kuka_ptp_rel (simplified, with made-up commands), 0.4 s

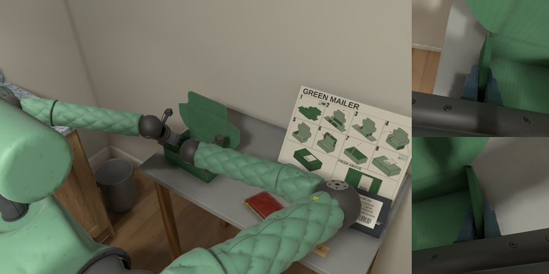R joints 79 18 -100 106 35 -85 100, 763 112 32, 64 -3 -77, -8 -100 -2, 12. L joints 73 64 -93 116 37 -55 66, 784 330 32, 64 -5 -76, -7 -100 1, 9. Torso joints 690. Base. Camera -45 -540 1007, 58 52 -63, 62 -78 -7

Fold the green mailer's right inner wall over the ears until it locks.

R: PTP_REL {A1 0.08, A2 -0.08, A3 -0.09, A4 -0.04, A5 0.23, A6 -0.32, A7 -0.48}
R: GRIP(5.5)
L: PTP_REL {A1 0.01, A2 -0.03, A3 0.00, A4 0.01, A5 -0.01, A6 -0.05, A7 0.01}
L: GRIP(0.0)
